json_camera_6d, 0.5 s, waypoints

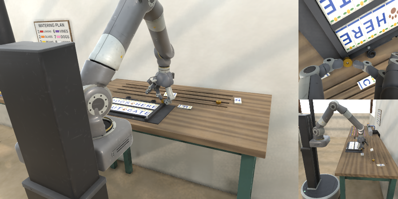R 78 7 1262, 1 88 48, -52 -40 75, 25, tips 0 -26 158, 30 123 159, 0 23 160, -30 124 157. Base. Camera 1382, -6 -92 -38
{"arm": {"position": [0.078, 0.007, 1.262], "rotation": [-0.852, 0.257, -0.456, -0.524, -0.400, 0.752], "gripper": 0.025, "thumb": [0.000, -0.026, 0.158], "index": [0.030, 0.123, 0.159], "middle": [0.000, 0.023, 0.160], "ring": [-0.030, 0.124, 0.157]}, "base": [0.000, 0.000, 0.000]}

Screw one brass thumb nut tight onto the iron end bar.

{"arm": {"position": [0.077, 0.009, 1.260], "rotation": [-0.025, 0.377, -0.926, -0.998, -0.062, 0.002], "gripper": 0.025, "thumb": [0.000, -0.026, 0.158], "index": [0.030, 0.125, 0.156], "middle": [0.000, 0.022, 0.160], "ring": [-0.030, 0.125, 0.157]}, "base": [0.000, 0.000, 0.000]}
